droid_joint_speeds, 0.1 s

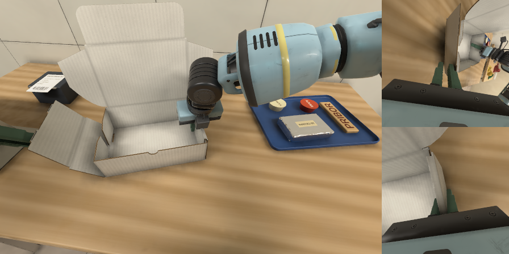R joints 144 21 -120 96 87 -60 74, 597 -95 823, 34 1 -94, 3 -100 0, 9. L joints 136 73 -99 106 127 -58 18, 524 276 918, 21 -69 -69, -17 -72 67, 12. Torso joints 298. Base. Head -10 45. Camera 227 -14 1201, 70 -12 -71, -17 -98 0

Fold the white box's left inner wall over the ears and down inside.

[0.00, 0.00, 0.00, -0.01, 0.00, 0.00, -0.01, 1.00, -0.11, -0.11, -0.02, -0.04, -0.03, 0.13, -0.01, 0.52, 0.000, 0.000, 0.000, 0.00, 0.00, 0.00]
